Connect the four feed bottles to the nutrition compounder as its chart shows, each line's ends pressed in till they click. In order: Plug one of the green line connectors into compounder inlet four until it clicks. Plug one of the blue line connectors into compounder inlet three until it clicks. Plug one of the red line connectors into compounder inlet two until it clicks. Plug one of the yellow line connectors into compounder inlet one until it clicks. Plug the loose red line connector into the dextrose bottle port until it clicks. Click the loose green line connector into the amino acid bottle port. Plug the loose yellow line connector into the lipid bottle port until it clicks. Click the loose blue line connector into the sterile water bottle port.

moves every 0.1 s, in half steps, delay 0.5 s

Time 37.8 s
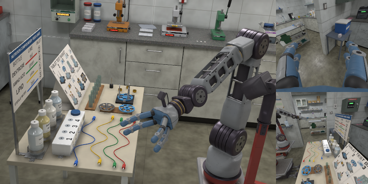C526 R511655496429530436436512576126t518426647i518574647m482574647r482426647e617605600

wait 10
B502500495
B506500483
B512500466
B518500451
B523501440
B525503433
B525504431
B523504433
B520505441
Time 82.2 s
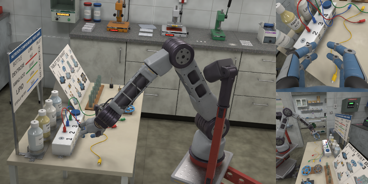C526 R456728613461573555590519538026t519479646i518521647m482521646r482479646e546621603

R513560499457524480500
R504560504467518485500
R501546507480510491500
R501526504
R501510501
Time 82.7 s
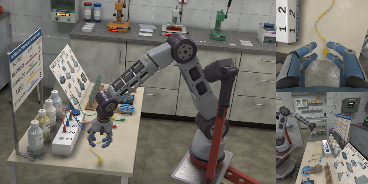C526 R469736604490598519599509506026t519479646i518521647m482521646r482479646e549617610

hold
hold
hold
hold
R503516497500502500500
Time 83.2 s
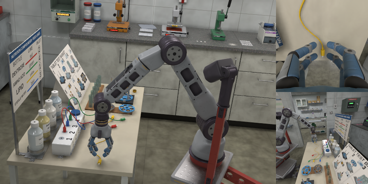C526 R471747604500600500600500494026t519479646i518521647m482521646r482479646e541622615

R503530494
R502534496501502499500
R501526499t500501500i500498500m500499500r500501500
R500520500t500504500i500495500m500496500r500505500
R500514500
R500508500t500504500i500495500m500496500r500505500
Rt500504500i500495500m500496500r500504500
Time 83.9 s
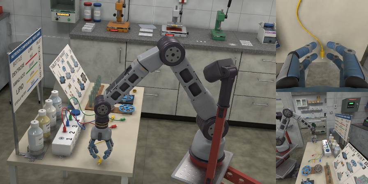C526 R471750603500600500600500493026t519479646i518521647m482521646r482479646e539623614

Rt500504500i500495500m500496500r500504500
Rt500504500i500495500m500496500r500504500
Rt500504500i500495500m500496500r500504500
Rt500505500i500495500m500501500r500499500
Rt500505500i500495500m500501500r500499500
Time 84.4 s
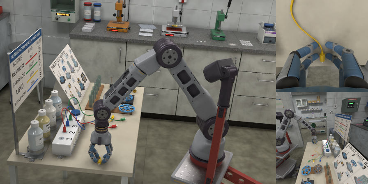C526 R471754603500600500600500492018t519483646i518517646m482517646r482483646e536625614

R500506500t500505500i500495500
Rt500505500i500495500
Rt500505500i500495500
Rt500506499i500494499
Rt500507499i500493499
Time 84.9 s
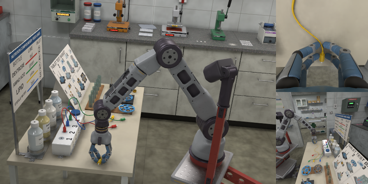C526 R471754603500600500600500492005t519489647i518510647m482515647r482485647e536625614

Rt500504499i500497499m500499500r500501500
Rt500512494i500483492m500486495r500514495
Rt500521488i500470482m500473487r500527487
Rt500527483i500463474m500466480r500534480
Ri500463475m500467481
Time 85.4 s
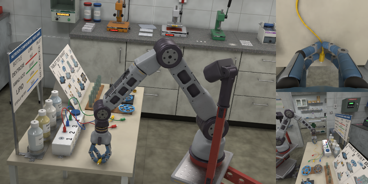C526 R471754603500600501600500492000t519493648i518507648m482516646r482484646e536625614

hold
Rt500524485i500466477m500468482r500532481
hold
hold
R500496500
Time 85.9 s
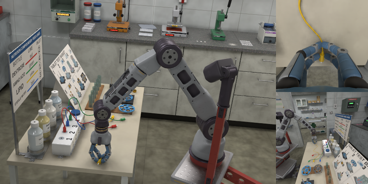C526 R471754603500600501600500492000t519495647i518506647m482513645r482487646e536625613

R500484500
R494464503507496504500i500465476
R486444505518488508500
R476432506529482511500
R470430506539476515500
R463432507545474518500
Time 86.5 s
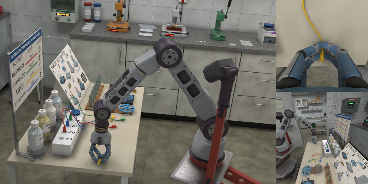C526 R471754603500600501600500492000t519496646i518505647m482512645r482487645e536625614

R460438510548474518500
R457450516548474518500t499524485
R454460518548472518500
R451470521548472518500
R450474523548472518500t500524485
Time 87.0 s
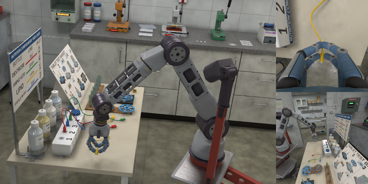C526 R466740605491598519599508506000t519496646i518505647m482512645r482487645e544620610

R451478524546472520500
R454480521546472520500
R454482521548474518500
R454484521548474518500
R454492518546472520500
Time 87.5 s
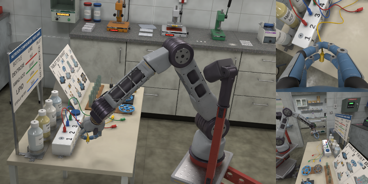C526 R454726611466578552592516535000t518496646i518505647m482512645r482487645e545621604

R454500516546472520500t500523485i500466477m500469482r500531482
R453514508546472520500t500516490i500475485m500478489r500523489
R450524503546472520500t500509495i500485492m500487495r500514495
R456532500542474518500t500502498i500496497m500497499r500504499
R465536500533478515500t500502498i500497498m500497499r500504499
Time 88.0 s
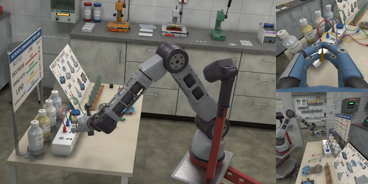C526 R440720617441544567578509562000t519496646i518505647m482512645r482487645e539626600

R479532501522486509500t500502498
R492524500m500496499
R500512500
hold
hold
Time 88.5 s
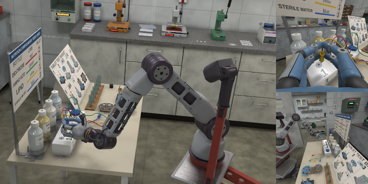C526 R427722619420506560560492580000t519494647i518505646m482513646r482486646e524639598

hold
Ri500497499
Rt500502499
hold
hold
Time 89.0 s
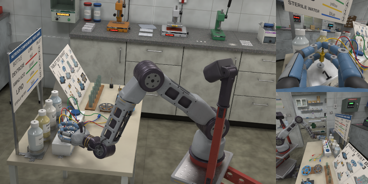C526 R424727618417497555555486582000t519493646i518506646m482514646r482486647e518646598

hold
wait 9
Ri500496498
hold
hold
hold
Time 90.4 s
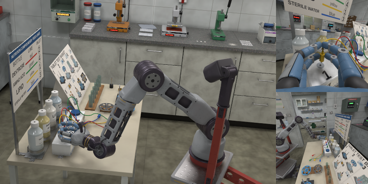C526 R424727618417497555555486582000t519493646i518506646m482514646r482486647e518646598

Ri500497499
hold
hold
hold
hold
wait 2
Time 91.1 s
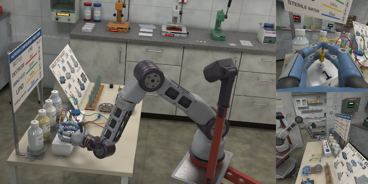C526 R424727618417497555555486582000t519493646i518506646m482514646r482486647e518646598

hold
hold
hold
hold
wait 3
Rt500503499
